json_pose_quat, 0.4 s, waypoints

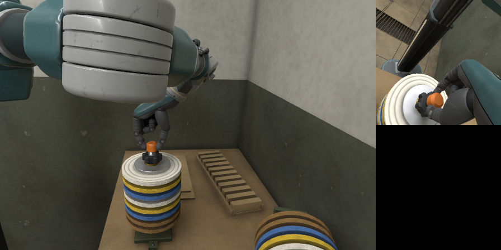R 331 -215 269, -1 -1 -100, -82 57 0, 12, tips 16 26 124, 16 61 125, 7 45 63, -10 43 56, -22 41 51. Base. Camera 135 -718 527, 48 80 -36, 86 -50 4
{"arm": {"position": [0.331, -0.215, 0.269], "rotation": [0.005, 0.464, -0.886, 0.001], "gripper": 0.012, "thumb": [0.016, 0.026, 0.124], "index": [0.016, 0.061, 0.125], "middle": [0.007, 0.045, 0.063], "ring": [-0.010, 0.043, 0.056], "little": [-0.022, 0.041, 0.051]}, "base": [0.000, 0.000, 0.000]}

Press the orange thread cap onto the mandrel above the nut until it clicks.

{"arm": {"position": [0.331, -0.216, 0.263], "rotation": [0.003, 0.466, -0.885, 0.000], "gripper": 0.000, "thumb": [0.020, 0.065, 0.107], "index": [0.023, 0.025, 0.106], "ring": [-0.010, 0.042, 0.056], "little": [-0.021, 0.041, 0.052]}, "base": [0.000, 0.000, 0.001]}
